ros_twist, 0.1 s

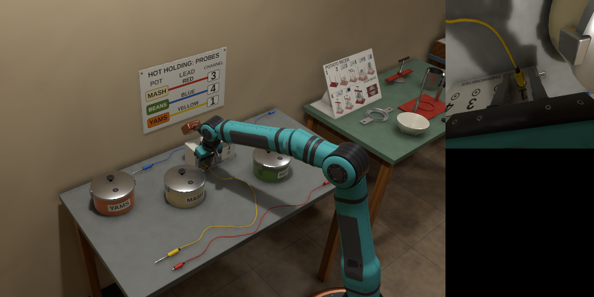R 816 206 56, 25 1 -97, -5 100 0, 33. Base. Camera -412 1015 1234, 65 -47 -59, -56 -82 4

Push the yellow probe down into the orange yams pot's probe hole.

twist: {linear: {x: -0.033, y: 0.012, z: 0.109}, angular: {x: 0.11, y: 0.06, z: -0.18}}
gripper: {position: 0.033}
cmd_vel: {linear: {x: 0.000, y: 0.000}, angular: {z: 0.00}}
